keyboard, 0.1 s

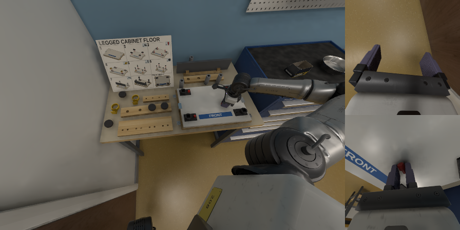R 318 583 388, -3 100 0, 35 1 94, 16. L -163 1078 -398, -3 84 -54, -92 19 34, 94. Base. Head -51 62. Camera 1470, 0 88 47, 100 0 0

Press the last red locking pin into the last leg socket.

R> z7
